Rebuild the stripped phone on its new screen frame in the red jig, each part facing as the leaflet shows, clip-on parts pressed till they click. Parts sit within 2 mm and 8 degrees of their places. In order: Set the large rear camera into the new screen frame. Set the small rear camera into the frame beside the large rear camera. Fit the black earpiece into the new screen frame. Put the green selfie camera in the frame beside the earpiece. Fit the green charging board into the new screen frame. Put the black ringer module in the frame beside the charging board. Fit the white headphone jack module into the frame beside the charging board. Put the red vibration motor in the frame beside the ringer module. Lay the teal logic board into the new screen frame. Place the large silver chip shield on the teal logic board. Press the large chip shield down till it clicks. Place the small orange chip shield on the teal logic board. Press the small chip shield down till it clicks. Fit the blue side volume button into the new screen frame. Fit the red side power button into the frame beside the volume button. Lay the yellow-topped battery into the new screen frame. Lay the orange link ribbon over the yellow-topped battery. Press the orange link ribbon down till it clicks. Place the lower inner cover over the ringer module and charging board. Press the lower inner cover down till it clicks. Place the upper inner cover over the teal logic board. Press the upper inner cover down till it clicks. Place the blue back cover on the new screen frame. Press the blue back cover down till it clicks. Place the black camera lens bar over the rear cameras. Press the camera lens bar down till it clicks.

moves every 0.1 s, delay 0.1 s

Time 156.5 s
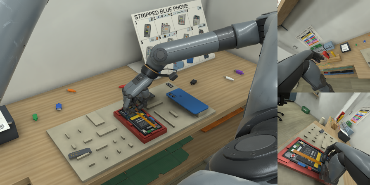C533 R495656458498600497412497453003t517532608i525561609m506544574r487540566e598577455 L434556343501600500590499456096t517513622i529394623m506393625r482393621e465551252

R507498491503500499500t500505500
R513498483502500499500t500503500i499494500
R517499477t500503500i499494500
R515501481t500503500
R510503488t500504500i500498499
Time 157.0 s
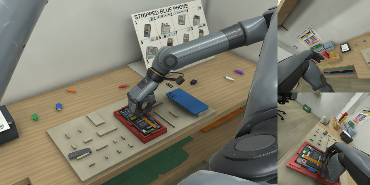C533 R501655450499600500412499453000t517539608i524552610m506544575r487540567e602572455 L434556343501600500590499456096t517513622i529394623m506393625r482393621e465551252

R504504495t501502499i500497498
R501504499t501502498m500500498r500500498
R500505500i500497498m500500497r500500497
R500507499m500500497r500500497
R501507499m500500497r500500497
